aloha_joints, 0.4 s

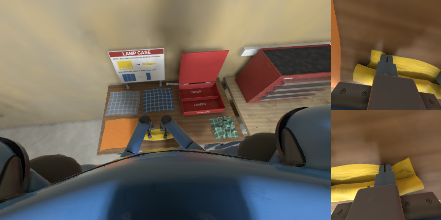R joints -32 -3 86 0 -84 32, 362 -40 18, 0 1 -100, 0 -100 -1, 2. L joints -21 -5 88 0 -83 22, 375 101 17, 0 0 -100, 1 -100 0, 2. Torso joints 834. Base. Head -6 63. Camera 93 -6 920, 45 -5 -89, -10 -99 0
[-0.371, -0.086, 1.542, -0.002, -1.456, 0.378, 0.02, -0.553, -0.044, 1.501, 0.008, -1.458, 0.551, 0.02, 0.834, 0.000, 0.000, 0.000, -0.102, 1.098]

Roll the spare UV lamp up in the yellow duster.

[-0.338, -0.002, 1.460, -0.002, -1.460, 0.345, 0.01, -0.506, 0.039, 1.418, 0.009, -1.456, 0.506, 0.02, 0.834, 0.000, 0.000, 0.000, -0.102, 1.098]
